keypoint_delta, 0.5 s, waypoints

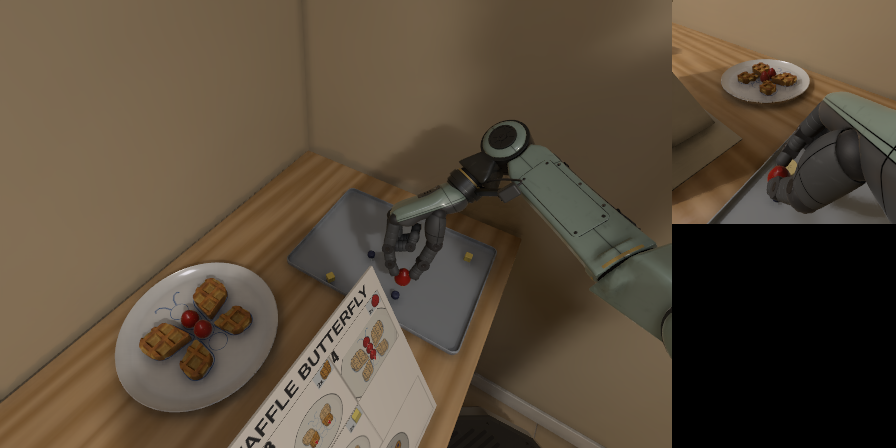R 134 499 346, -11 85 -51, -97 1 23, 5, tips 19 40 149, 21 75 150, 8 53 81, -13 50 71. Base. Camera 593, 1 74 67, 100 -2 0

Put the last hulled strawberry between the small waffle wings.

R291500473511499501519499493t501505499i501496499m500500500r500500500 B500500500
